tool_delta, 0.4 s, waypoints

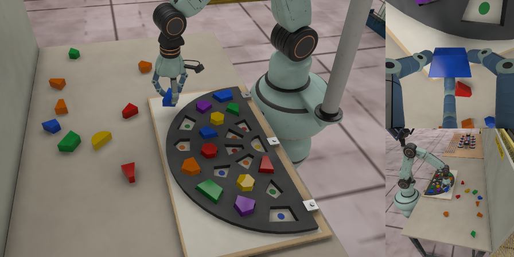R -54 653 853, -1 100 2, -70 1 -71, 46, tips 0 -34 146, 31 17 147, -20 12 146. Base. Camera 742, 2 69 73, 100 -2 0

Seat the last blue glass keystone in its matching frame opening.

R620522498500501447486t500509497i489493497m510495496 B500499500
